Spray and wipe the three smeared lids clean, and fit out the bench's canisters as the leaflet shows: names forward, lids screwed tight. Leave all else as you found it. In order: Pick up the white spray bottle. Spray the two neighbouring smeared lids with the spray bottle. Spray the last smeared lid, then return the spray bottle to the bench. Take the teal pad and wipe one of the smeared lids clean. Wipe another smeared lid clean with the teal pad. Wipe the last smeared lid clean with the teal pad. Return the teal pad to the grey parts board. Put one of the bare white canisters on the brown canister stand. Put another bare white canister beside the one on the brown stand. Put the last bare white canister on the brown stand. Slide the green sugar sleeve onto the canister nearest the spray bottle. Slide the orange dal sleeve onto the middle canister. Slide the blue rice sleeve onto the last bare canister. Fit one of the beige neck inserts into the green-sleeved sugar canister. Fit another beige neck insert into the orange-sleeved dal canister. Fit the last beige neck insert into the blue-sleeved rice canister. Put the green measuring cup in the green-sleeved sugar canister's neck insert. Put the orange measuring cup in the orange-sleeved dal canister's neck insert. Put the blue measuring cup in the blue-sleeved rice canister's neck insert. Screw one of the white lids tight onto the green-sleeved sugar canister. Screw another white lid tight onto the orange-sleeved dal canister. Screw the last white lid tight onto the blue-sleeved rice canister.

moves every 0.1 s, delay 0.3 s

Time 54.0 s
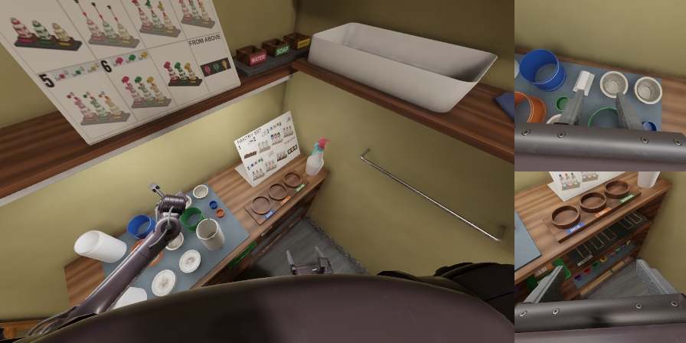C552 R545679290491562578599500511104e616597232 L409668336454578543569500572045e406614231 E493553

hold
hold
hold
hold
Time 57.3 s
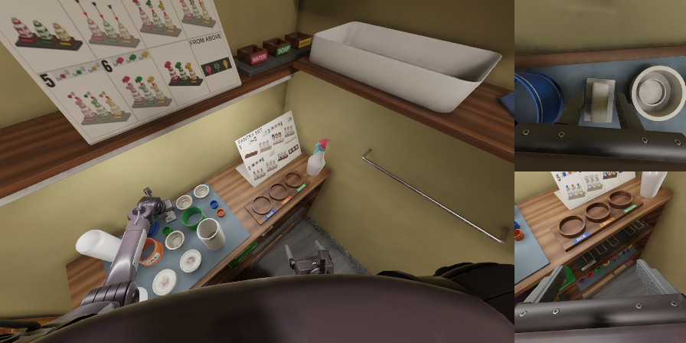C552 R543669293490563577599500512104e616595232 L386707343482594529586500552045e421619247 E493553

L500499499500500500474
hold
hold
hold
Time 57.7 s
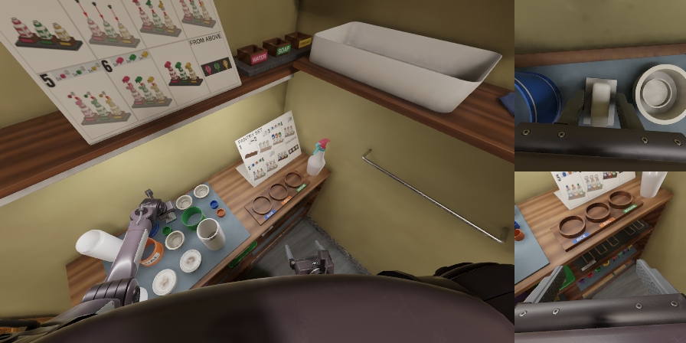C552 R543669293490562578599500512104e616595232 L386709343482594529586500552045e421619249 E493553

hold
hold
L501499499500500500495
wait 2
L500499499
hold
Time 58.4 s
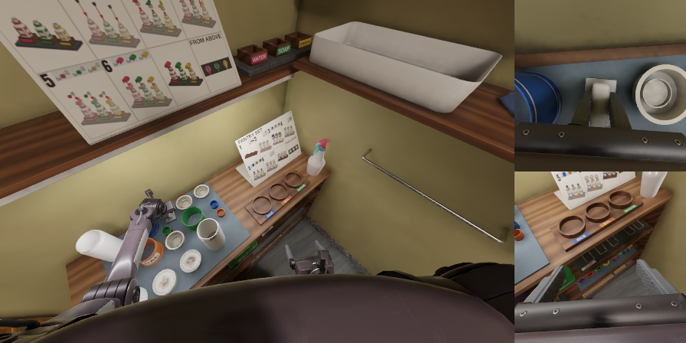C552 R543669293490562577599500512104e616595232 L386709343482594529586501552023e421619249 E493553

hold
hold
L501499499
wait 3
L501485498501500500504
L502471495
L505466485500503500500
L511466475500507500500
L516468467500509500500e506505460
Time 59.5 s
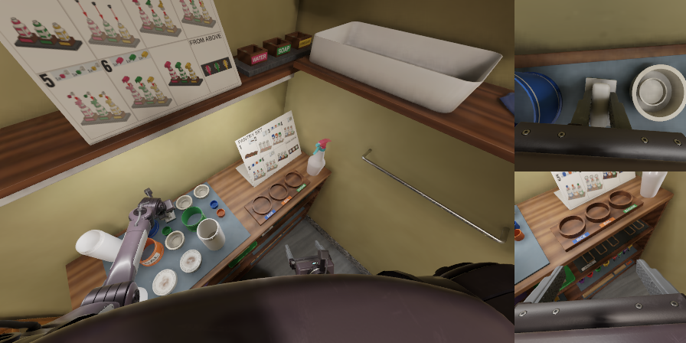C552 R543669293490563577599500512104e616595232 L387705342482594530586500552023e421619247 E493553

L520473463500509499500e509504460
L523479461500509499500e513503460
L525484460499510500500e516500460
L528490460499510500500
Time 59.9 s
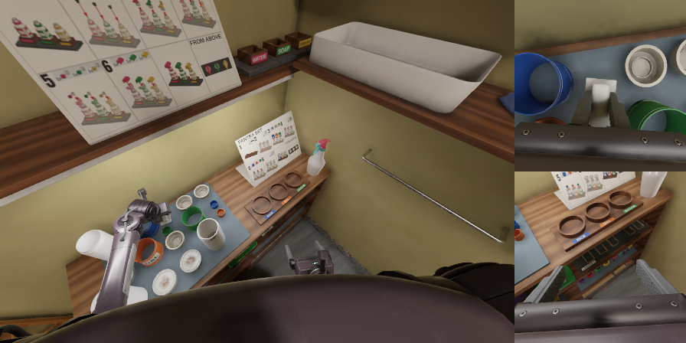C552 R543669293490562578599500512104e616595232 L392691332485594532590500543023e423622232 E493553

L531495460500509500500
L533502462500509500500
L534508464500509500500
L534514467500509499500
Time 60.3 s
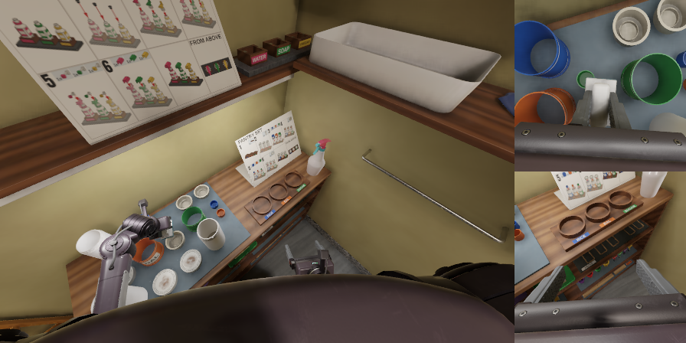C552 R543669293490562577599500512104e616595233 L403685314490594533596500529023e429622214 E493553

L533519471500509499500
L528520478500508500500
L522518485500506500500
L512511492500503500500
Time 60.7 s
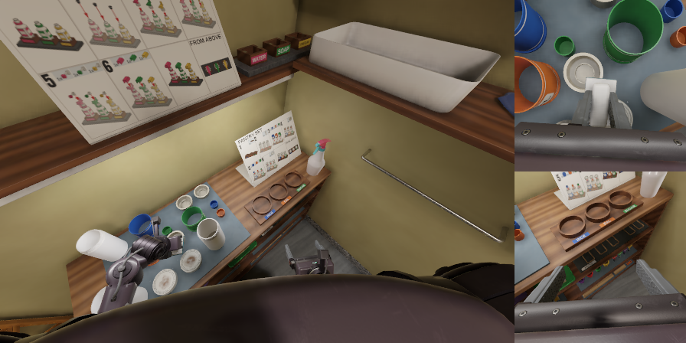C552 R543669293490562578599500512104e616595233 L418689300495594534599500516023e429616197 E493553

hold
hold
hold
hold
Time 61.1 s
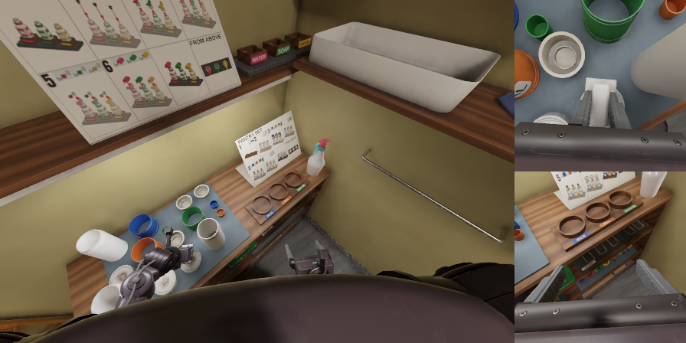C552 R543669293490562578599500512104e616595233 L425695294497594534600500509023e427612191 E493553

L504509492
L507519485
L505521486
L502516493
L497510497
